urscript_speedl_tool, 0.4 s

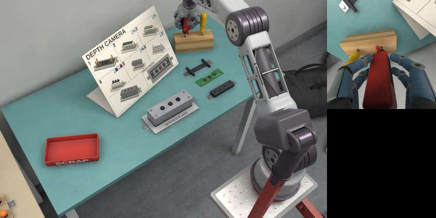R 109 995 1292, -3 94 35, -100 -1 -5, 38, tips 18 -27 147, 18 27 146, -18 30 147, -18 -27 147. Camera 1150, 0 79 62, 100 0 0

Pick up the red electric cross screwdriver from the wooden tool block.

speedl(in_tool([0.000, 0.000, 0.000, 0.00, 0.00, 0.00]), a=5)
rq_move(224)
set_thumb([0.000, 0.015, -0.001])
set_index([0.000, -0.012, 0.000])
set_middle([0.000, 0.000, 0.000])
set_ring([0.000, 0.014, 0.000])
